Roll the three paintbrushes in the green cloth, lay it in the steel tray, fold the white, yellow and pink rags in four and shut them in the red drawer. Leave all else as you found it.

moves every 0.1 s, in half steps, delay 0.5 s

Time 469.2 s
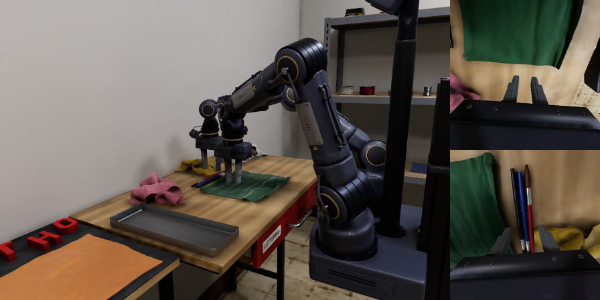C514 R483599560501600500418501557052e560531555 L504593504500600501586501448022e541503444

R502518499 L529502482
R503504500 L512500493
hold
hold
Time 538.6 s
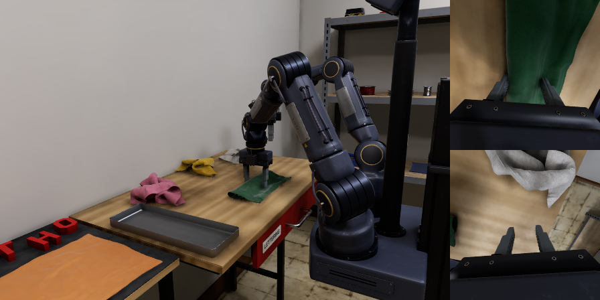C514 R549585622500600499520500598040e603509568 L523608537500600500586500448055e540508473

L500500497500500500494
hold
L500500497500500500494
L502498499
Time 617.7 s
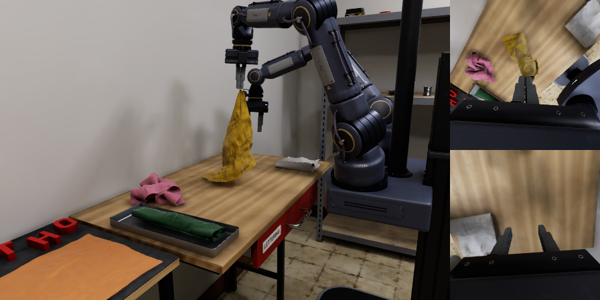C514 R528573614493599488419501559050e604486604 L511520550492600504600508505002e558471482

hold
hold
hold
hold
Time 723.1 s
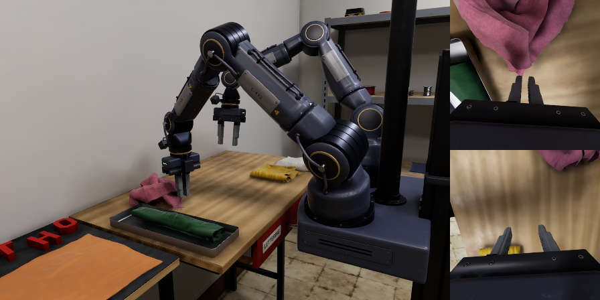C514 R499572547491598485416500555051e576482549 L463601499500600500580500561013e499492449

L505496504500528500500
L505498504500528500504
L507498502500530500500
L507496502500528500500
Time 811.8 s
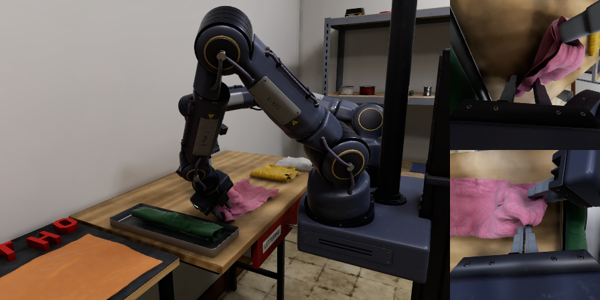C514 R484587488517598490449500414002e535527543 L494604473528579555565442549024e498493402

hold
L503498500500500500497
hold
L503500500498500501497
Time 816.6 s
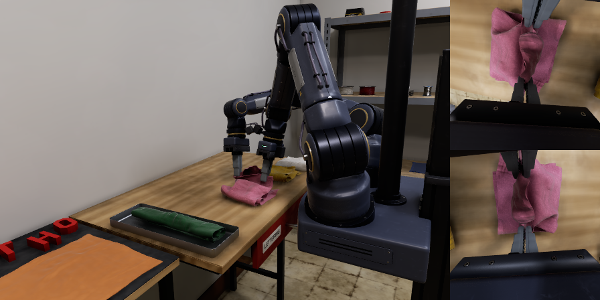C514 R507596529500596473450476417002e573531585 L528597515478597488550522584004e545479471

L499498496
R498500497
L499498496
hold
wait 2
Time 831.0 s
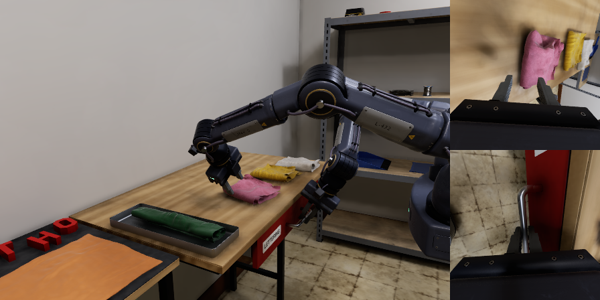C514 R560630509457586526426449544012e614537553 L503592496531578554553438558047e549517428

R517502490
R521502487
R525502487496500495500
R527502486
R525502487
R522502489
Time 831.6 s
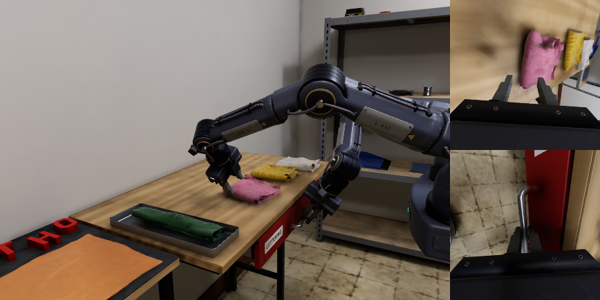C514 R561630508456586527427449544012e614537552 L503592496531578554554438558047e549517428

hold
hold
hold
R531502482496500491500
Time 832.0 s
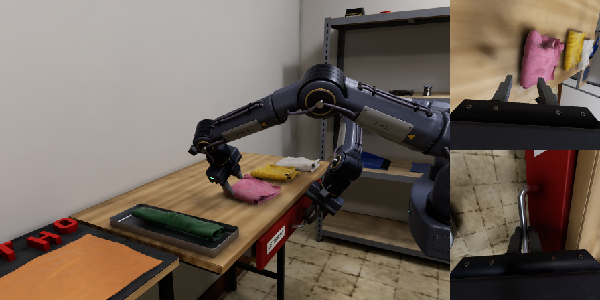C514 R562630507457586526426449545012e614537552 L504592496531578554554438558047e549517428

R546502474493500488500
R552502469492498486500
R550502471492498486500e503506508
R550504471492500486500e502508506
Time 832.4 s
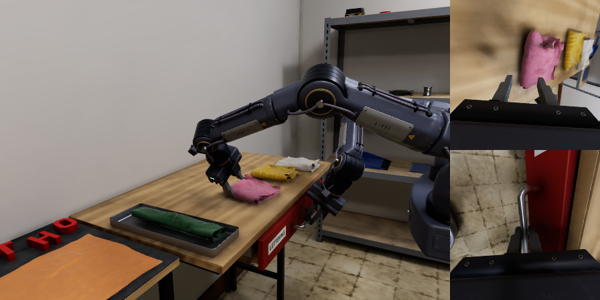C514 R563630506457586526426449545012e614537552 L504592496531578554554438558047e549517428

R552504472491500487500
R553504471492498486500
R553504471492500486500
R552504472492500486500
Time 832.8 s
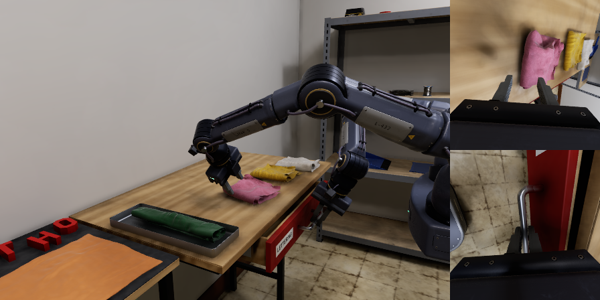C514 R569630503462589524424455546012e614536552 L504592496531578554554438558047e549517428

R552504472492500486500
R552504472492500486500
R552504472491498484500e502516506
R552506472491500484500e501516509
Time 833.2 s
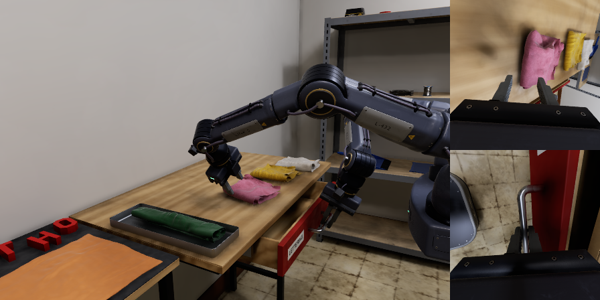C514 R576630498467592520421462548012e614537552 L504592496531578554554438558047e549517428

R552506472491500484500
R552506472491500484500
R550506473492500486500
R550506473491500484500
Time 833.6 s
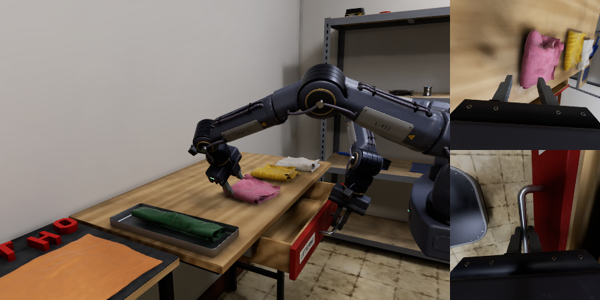C514 R584630494474595516419469549012e614537552 L504592496531578554554438558047e549517428

R548506475491500484500
R537506483
hold
hold
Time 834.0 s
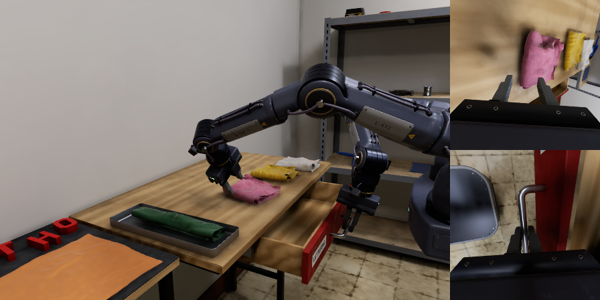C514 R591629489481597512417477551012e613538552 L504592496531578554554438558047e549517428

R528506487496500491500
R540504480495500489500e498514501
R545502477493498488500e500518503
R542502479493498490500
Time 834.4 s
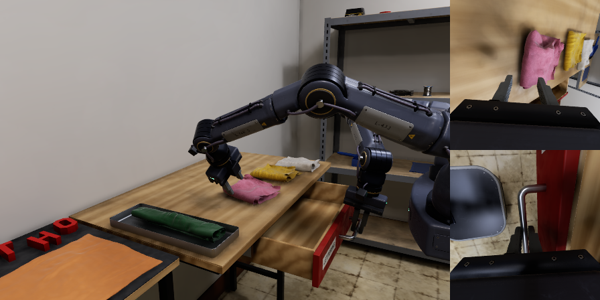C514 R596629486486599509416483551012e613539551 L504592496531578554554438558047e549517428

R533502484
hold
R518502494498500494500
hold
hold
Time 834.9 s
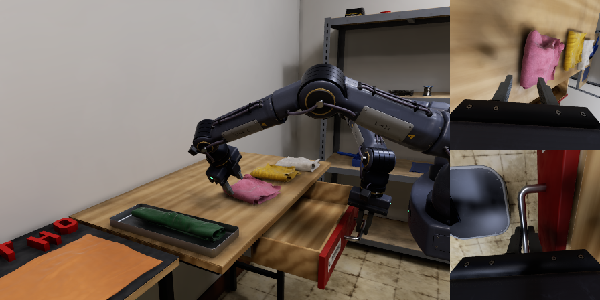C514 R599629484489599507415487551012e613540551 L503592496531578554554438558047e549517428

R525502490497500492500
R533502484496500491500
R539502482496500491500
R537502483496498491500
R528502487
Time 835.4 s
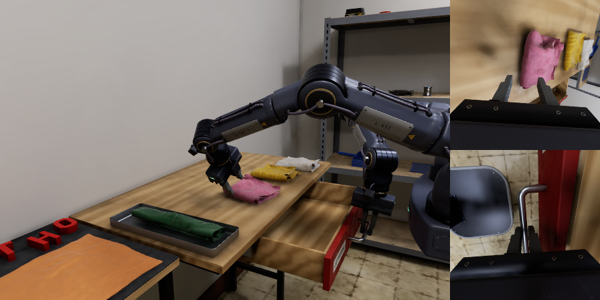C514 R601629483490599506415489551012e612540551 L504592496531578554554438558047e549517428

R521502492
hold
hold
R525502490495500489500
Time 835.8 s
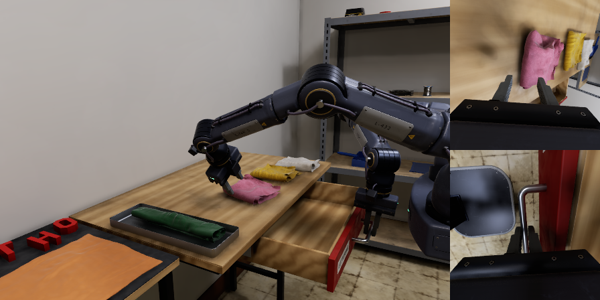C514 R604629481492600505415491552012e612541550 L504592496531578554554438558047e549517428

R533502484490500483500
R537502483489500481500
R535502484489500481500
R535502484487500479500
R535502484489500481500
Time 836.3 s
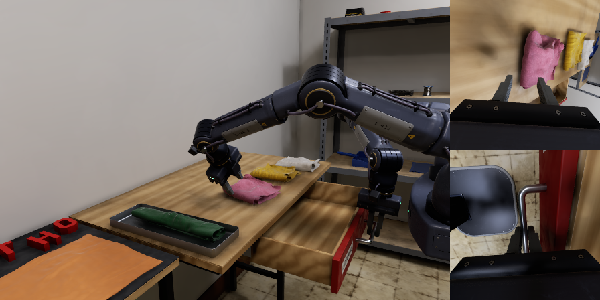C514 R606629480493600504415492552012e612541550 L504592496531578554554438558047e549517428

R528504487492500486500
Re502518503
R516504495
hold
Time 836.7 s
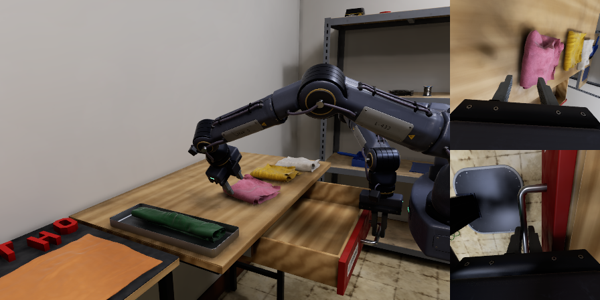C514 R609629478503600498415503552012e613543552 L504592496531578554554438558047e549517428

R515504497499498496514
R510502497
R504500499499500498516
R502500499
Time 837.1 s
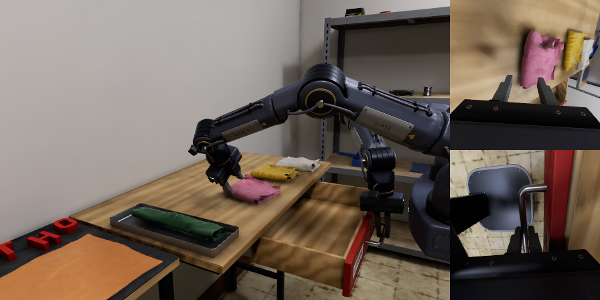C514 R612629476510599494415512552012e614545553 L504592496531578554554438558047e549517428

R498500501500500500500
hold
hold
hold
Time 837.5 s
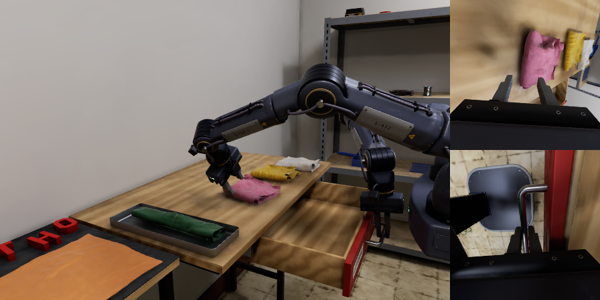C514 R612629476511599494415512551019e614545553 L504592496531578554554438558047e549517428

R500478500
R500456503e508476504
R496450505e511472509
R495452506e513472511
R494454509e513472508
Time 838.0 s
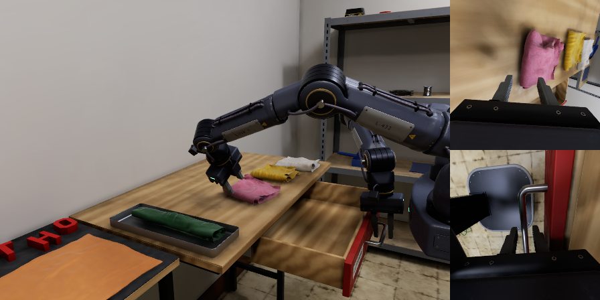C514 R612629476510599494415512551028e614545553 L504592496531578554554438558047e549517428

R493456510e514474509
R494456519501500502500e521472515
R497456530504500505500e528468522
R499456546504500505500
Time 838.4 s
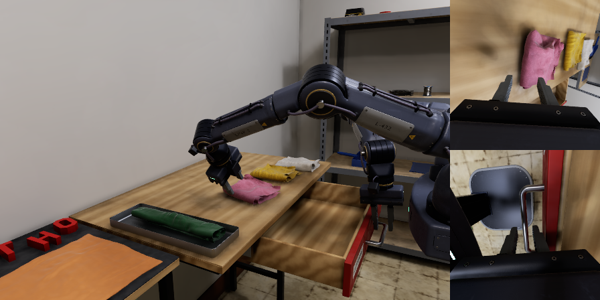C514 R611622477510599494415512551028e615541554 L504592496531578554554438558047e549517428

R502456560504500505500
R506458572504500505500
R509460580505500506500e583474553
R508462586505500506500
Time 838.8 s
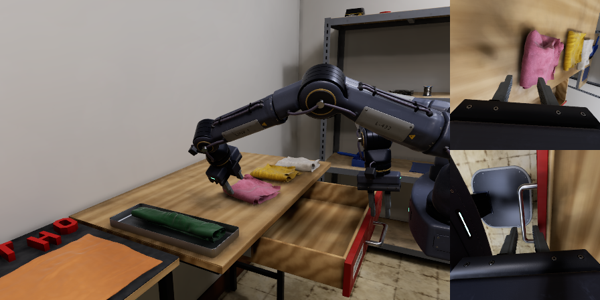C514 R609612480510599494415512551028e619534557 L504592496531578554554438558047e549517428

R511468586504500505500
R511472583504500505500
R513476579504500505500e593486529
R514482574504500505500e587494523
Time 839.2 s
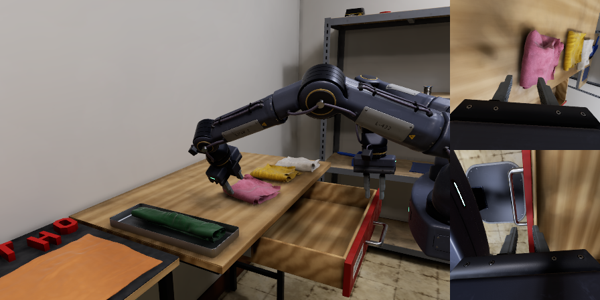C514 R609603492506600497415507552028e631526566 L504592496531578554554438558047e549517428

R515486571502500503500e582494517
R516486570502500503500e578494512
R516486570502500503500e578496508
R518488569502500503500e574498503
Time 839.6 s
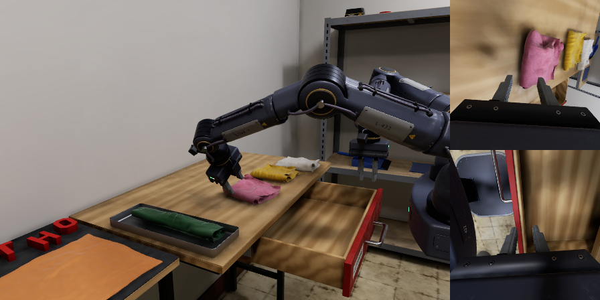C514 R611596511502600499414502552028e652520575 L504592496531578554554438558047e549517428

R519490570e572500500
R519490570502500503500e566500496
R520490572e565502494
R522490571502500503500e561504492
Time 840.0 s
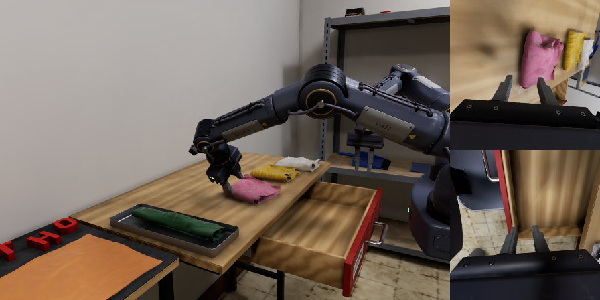C514 R615592529498600501414498552028e675518579 L504592497531578554554438558047e549517428

R525492571502500503500e559504489
R525494571504500502500e557504490
R525494571504500502500e550508491
R526496573502500503500e549512489
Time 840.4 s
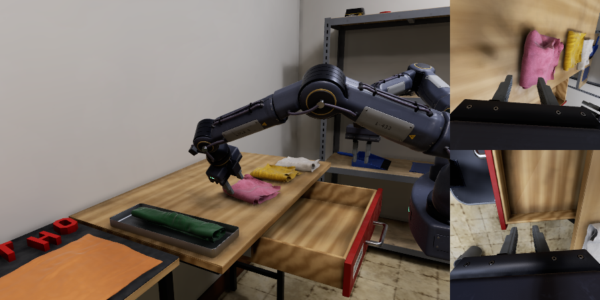C514 R618590544496600502414496551028e691518579 L504592497531578554554438558047e549517428

R527498567502500503500e543510488
R519498543e525508494
Re504502499
hold
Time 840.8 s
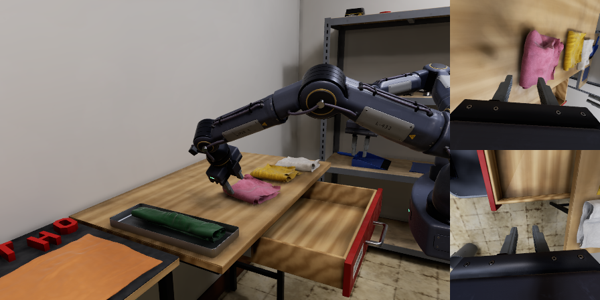C514 R623588560494600503414493551028e704519577 L504592497531578554554438558047e549517429

hold
hold
hold
R500498497
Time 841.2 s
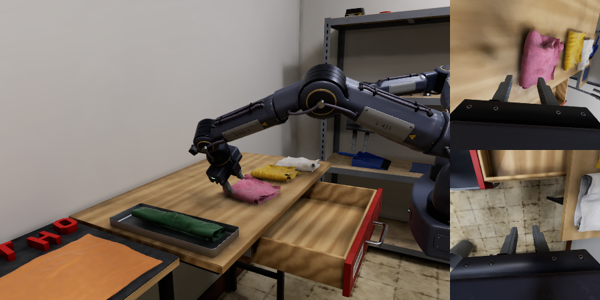C514 R628588571493600504415492551028e710521575 L504592497531578554554438558047e549517429

R499498496
hold
hold
hold
L510498500499514508503
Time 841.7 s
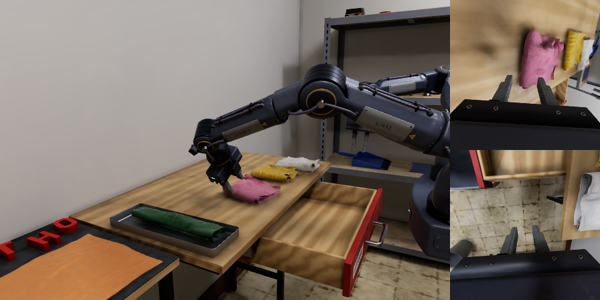C514 R628588571493600504415492551028e710521575 L504592497531578554554438558047e549517429

L518498504498528514500
L521498509495534516500
L521498509495534516500
L520498507497534517500
L519498506497534517500
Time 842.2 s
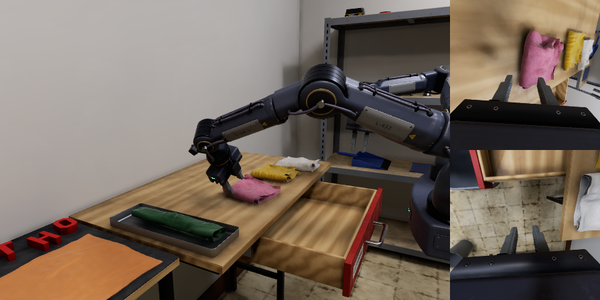C514 R627588571493600504415492551028e709521575 L504592497531578554554438558047e549517429

L519500506495532516500
L519498506495532516504
L520498507496532518500
L519498506496532518505
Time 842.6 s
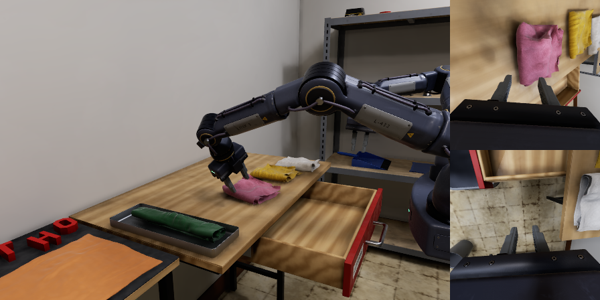C514 R627588571493600504415492551028e709521575 L508592498533583544572447545050e550516433

L520498507497534517500
L518500507496534515500
L518500507495532516500
L518498507496532518500
